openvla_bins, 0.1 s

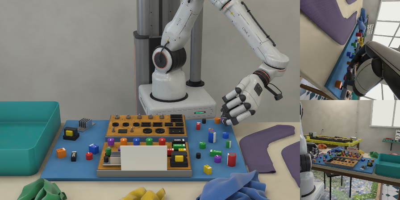R 247 71 1544, -80 53 27, -7 37 -93, 1, tips 25 49 154, 26 82 157, 9 61 97, -14 57 87, -30 57 78. Base. Camera 684, -1 -93 -37

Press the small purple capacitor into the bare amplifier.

114 124 123 128 128 115 0 128 128 128 128 128 128 128 129 128 128 129 128 128 128 128 128 128 128
